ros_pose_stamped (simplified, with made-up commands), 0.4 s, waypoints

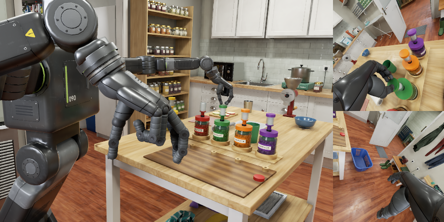R 416 -363 316, 0 0 -100, 97 26 0, 91, tips 15 -6 124, 24 100 125, 6 100 125, -10 41 66, -21 39 60. L 499 653 232, 0 0 -100, -93 -36 0, 13, tips 15 -33 124, 24 -61 125, 6 -61 125, -10 -41 66, -21 -40 60. Base. Camera 551 -765 480, -24 95 -21, 97 25 3
right_pose: {position: {x: 0.4155, y: -0.3627, z: 0.3160}, orientation: {x: -0.610, y: -0.792, z: 0.000, w: 0.001}}
right_gripper: {position: 0.0906}
right_thumb: {thumb_x: 0.0148, thumb_y: -0.0058, thumb_z: 0.1243}
right_index: {index_x: 0.0238, index_y: 0.0997, index_z: 0.1251}
right_middle: {middle_x: 0.0059, middle_y: 0.0998, middle_z: 0.1250}
right_ring: {ring_x: -0.0100, ring_y: 0.0407, ring_z: 0.0660}
right_little: {little_x: -0.0212, little_y: 0.0392, little_z: 0.0599}
left_pose: {position: {x: 0.4992, y: 0.6528, z: 0.2320}, orientation: {x: 0.826, y: -0.564, z: 0.000, w: 0.003}}
left_gripper: {position: 0.0127}
left_thumb: {thumb_x: 0.0152, thumb_y: -0.0330, thumb_z: 0.1245}
left_index: {index_x: 0.0241, index_y: -0.0606, index_z: 0.1255}
left_middle: {middle_x: 0.0064, middle_y: -0.0609, middle_z: 0.1254}
left_ring: {ring_x: -0.0097, ring_y: -0.0407, ring_z: 0.0661}
left_little: {little_x: -0.0213, little_y: -0.0395, little_z: 0.0595}
base: {forward: 0.0000, left: 0.0000, turn_left: 0.000}

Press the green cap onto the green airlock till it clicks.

right_pose: {position: {x: 0.4155, y: -0.3628, z: 0.3160}, orientation: {x: -0.610, y: -0.792, z: 0.000, w: 0.001}}
right_gripper: {position: 0.0911}
right_thumb: {thumb_x: 0.0148, thumb_y: -0.0061, thumb_z: 0.1246}
right_middle: {middle_x: 0.0063, middle_y: 0.1003, middle_z: 0.1250}
right_ring: {ring_x: -0.0101, ring_y: 0.0407, ring_z: 0.0657}
right_little: {little_x: -0.0209, little_y: 0.0392, little_z: 0.0600}
left_pose: {position: {x: 0.4994, y: 0.6524, z: 0.2294}, orientation: {x: 0.826, y: -0.564, z: 0.000, w: 0.002}}
left_gripper: {position: 0.0126}
left_thumb: {thumb_x: 0.0150, thumb_y: -0.0331, thumb_z: 0.1245}
left_index: {index_x: 0.0240, index_y: -0.0604, index_z: 0.1254}
left_middle: {middle_x: 0.0063, middle_y: -0.0608, middle_z: 0.1254}
left_ring: {ring_x: -0.0097, ring_y: -0.0408, ring_z: 0.0661}
left_little: {little_x: -0.0211, little_y: -0.0396, little_z: 0.0591}
base: {forward: 0.0001, left: -0.0001, turn_left: 0.000}
